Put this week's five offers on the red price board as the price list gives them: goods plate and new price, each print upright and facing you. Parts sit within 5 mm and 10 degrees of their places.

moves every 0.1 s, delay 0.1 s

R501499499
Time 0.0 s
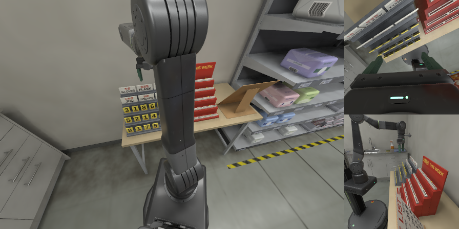C547 R472586395500600500598500482110e500510308

B500498505
B502492517
R501500499 B503485533
B505478548
B506473560
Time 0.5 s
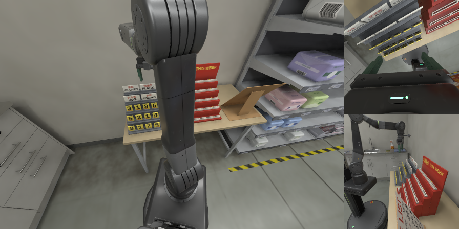C547 R472587395500600500598500482110e500510308

B507470567
B508470569
B508471567
B507474560
B505478549
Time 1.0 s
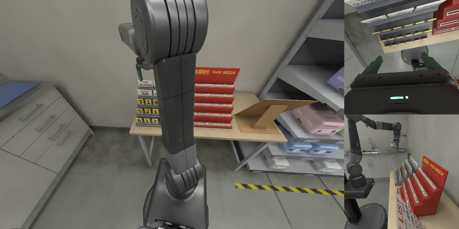C547 R472586395500600500598500482110e499510308

B503484535
B502492519
hold
hold
hold
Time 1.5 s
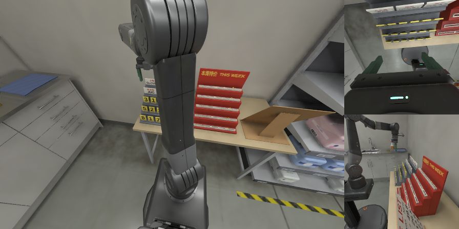C547 R472587395500600500598500482110e500510308

R501499499
hold
hold
R501500501500503500460
R502500503500507500460
R504500505500512500460
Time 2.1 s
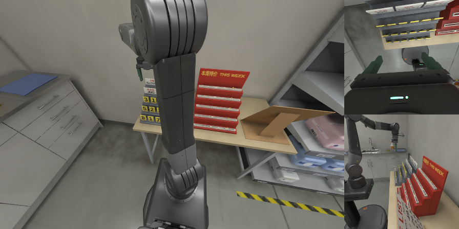C547 R472587396500600500597500478110e499510309

R505500507500516500500
R505500510500517500460
R506500512500517500460
R507500514500518500460
R508501516501518500460
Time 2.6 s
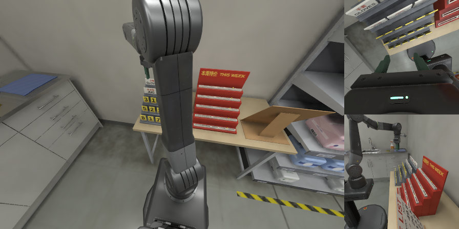C547 R475587402500600499586500448045e498511314

R509501518501517500473
R510502519500517500500
R509502520500517500500
R509502520500517500500
R510502520500517500500
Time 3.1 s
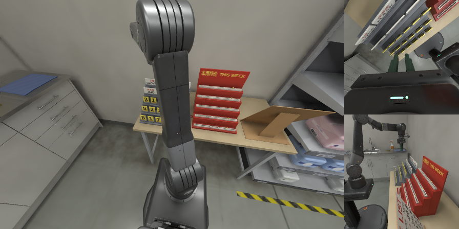C547 R480588413500600499564499424018e497514323

R510503520501517500500
R510503519501518500500
R509503519500518500500
R509505519500517500500
R509505519501517500500
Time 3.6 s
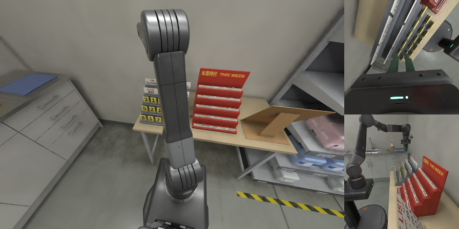C547 R484590424500600499536499407018e496519333

R509505519501517500500
R509506519500517500500
R509508518500517500500
R509510517501517500500
R508511515501517500500
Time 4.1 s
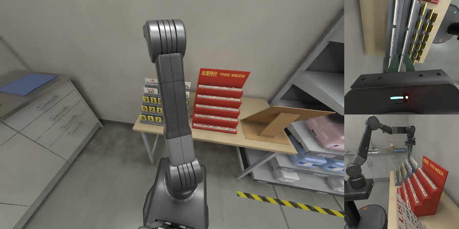C547 R489595434500600500504500400018e496524343

R507511514500517500500
R506512512500514500500
R505513510501509500500
R504513506501504500500
R503512504
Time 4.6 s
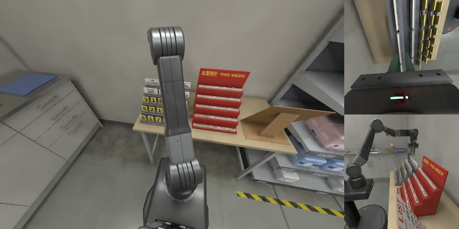C547 R492602441500600500483500401018e497529349

R502511503500500500500
R502509501
R501507500
R501506499
R500505499
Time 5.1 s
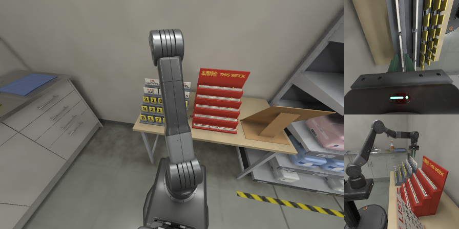C547 R492607442500600500483500401018e496530351

R501503499
R501501499
hold
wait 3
R500498498
hold
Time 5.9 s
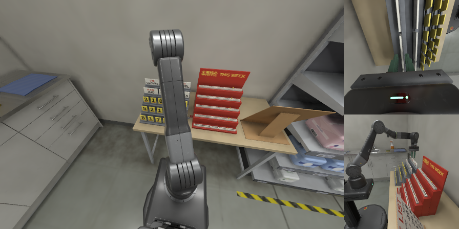C547 R492608442500600500483500401018e496531351

R501499498
hold
hold
R500506499
R500513499
R500517499
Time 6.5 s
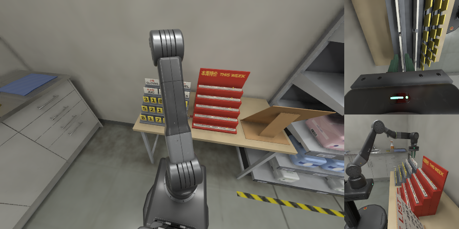C547 R492610442500600500483500401018e496531352

R500515499500500500482
R500510499
hold
R501500498
hold
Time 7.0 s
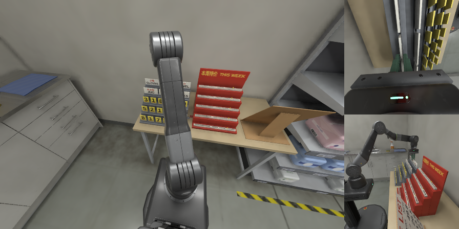C547 R492616442500600500483500401004e496532353

hold
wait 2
R501492499
R501483499
R501470498
R502460498
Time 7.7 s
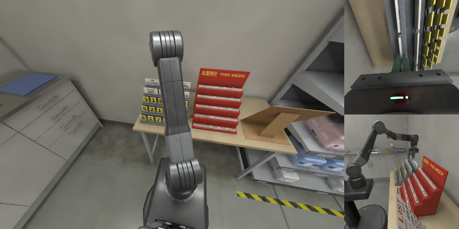C547 R492611442500600500483500401004e496531351

R507453498
R512453497
R519460496
R526469494
R534480493
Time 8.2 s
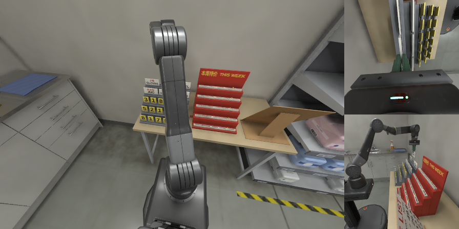C547 R498589441500600500483500401004e500527348

R541489492
R547497491
R551500490
R552501490
R551502490
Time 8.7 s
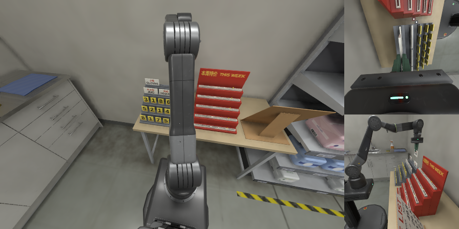C547 R522585437500600500483500401004e510525345

R551503490
R551504489
R551506490
R550510491
R545516491
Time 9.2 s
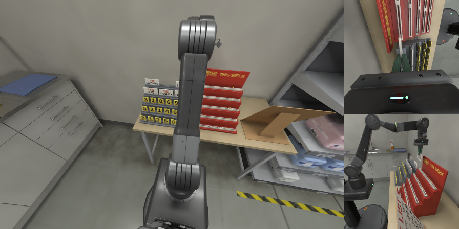C547 R550588432500600500483500401004e521525345

R538520492
R527523494
R516525496
R506520498
R501514499
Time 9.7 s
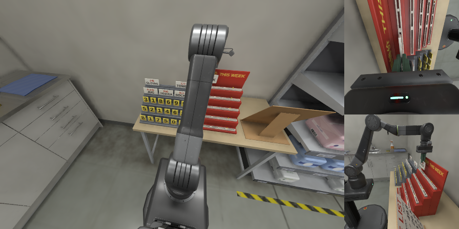C547 R565600429500600500483500401004e527527346

R499507499
hold
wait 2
R500499499
R499500499
R498501499
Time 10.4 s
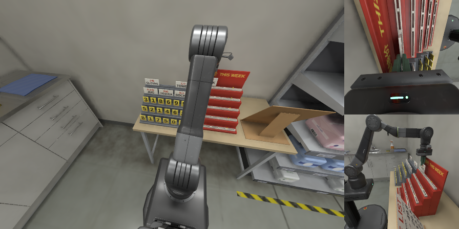C547 R565603429500600500483500401004e527527347

R498502499
R499503499
R499505499
R499505499
R499505499
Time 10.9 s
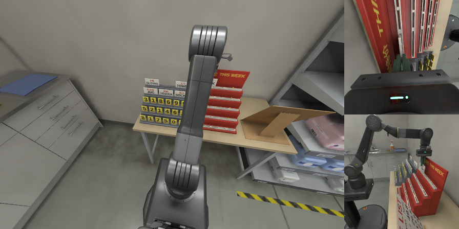C547 R565605429500600500483500401004e527527347

R500505499
R500504499
R500502499500500500514
R499501499
hold
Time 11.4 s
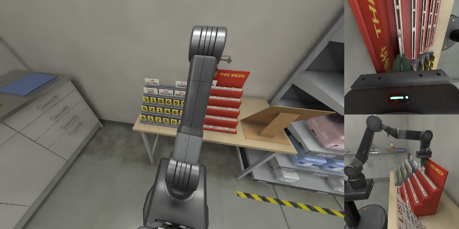C547 R565608429500600500483500401004e527528347

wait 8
R499500499
hold
hold
R499498499
R499491499
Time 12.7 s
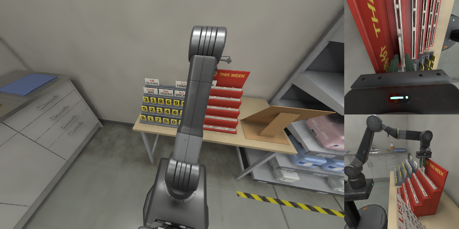C547 R565608429500600500483500401018e527528347

R499482498
R498474498
R494469496
R485474493
R475482489
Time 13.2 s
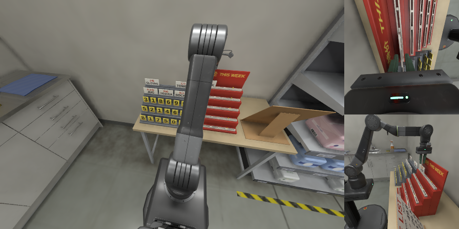C547 R563596429500600500483500401018e525525343

R463493485
R455501481
R452510479
R452515480
R452518481
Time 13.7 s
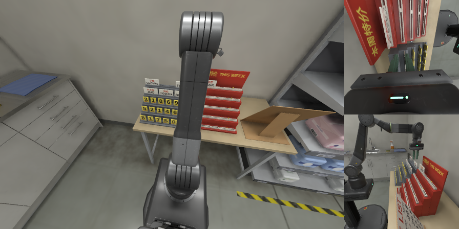C547 R541597420500600500483500401018e515517332

R453519480
R453521480
R454522480
R455525481
R457527482
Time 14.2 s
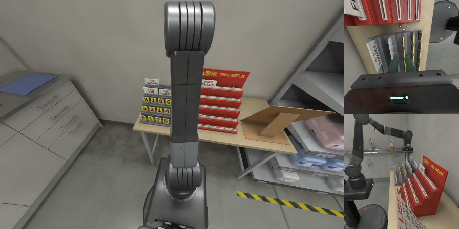C547 R516608410500600500483500401018e507514324

R460531483
R463535484
R468539486
R474541489
R483538492
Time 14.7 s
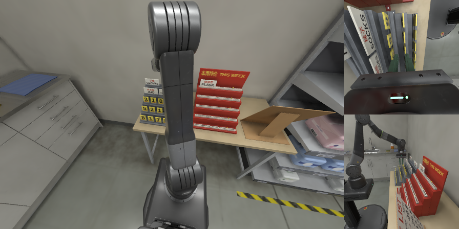C547 R496627402500600500483500401018e499516327

R491533495
R496524497
R499516498
R500508499
hold
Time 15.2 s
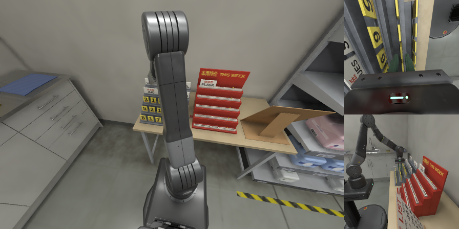C547 R492642400500600499483500401018e496519333

hold
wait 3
R501499499
R502499499
hold
hold
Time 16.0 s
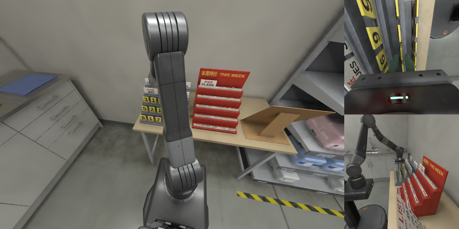C547 R492642400500600500483500401018e496519333

hold
R500507499
R500514499
R500517499
R500515499501500500482
R500510499
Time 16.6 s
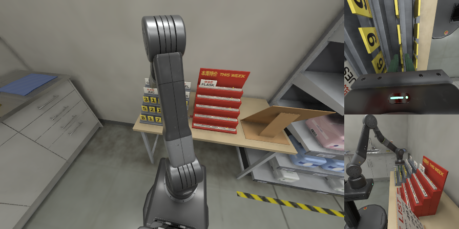C547 R492649400500600500483500401018e495521337

R501504499
R501501499
hold
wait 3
R500492499
R501483499
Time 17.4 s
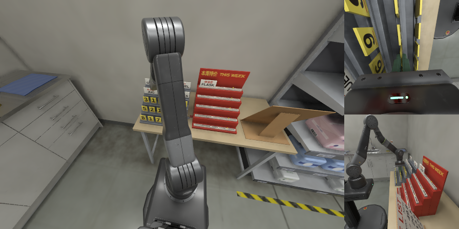C547 R492649400500600500483500401004e495521337

R502470499
R505460500
R512454502
R520454503
R528457506
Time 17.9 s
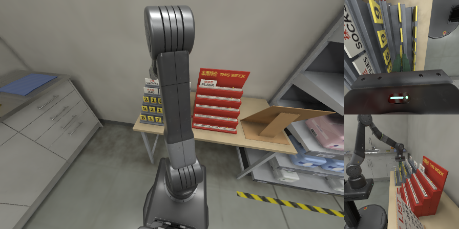C547 R497628401500600501483501401004e501515326

R534461508
R539465510
R543469510
R545473511
R546476511
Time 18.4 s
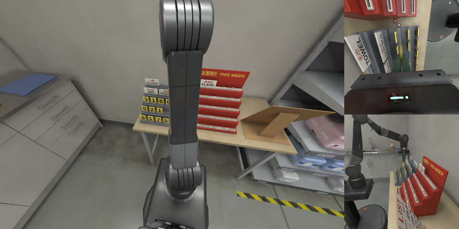C547 R518610407500600500483500401004e509513323

R548478512
R549480512
R548482512
R548482512
R549482512
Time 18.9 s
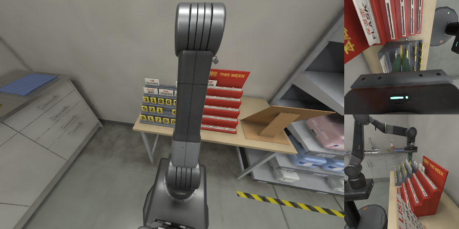C547 R544599414500600500483500401004e517516329

R549482511
R549482511
R548482512
R547483512
R544485510
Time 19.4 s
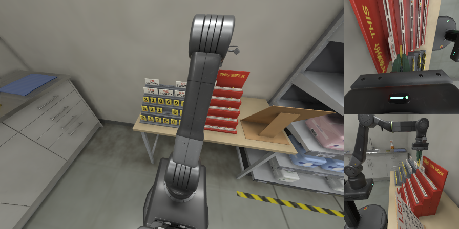C547 R570590421500600500483500401004e528522339

R538490508
R531497507
R523510506
R517522504
R510528502
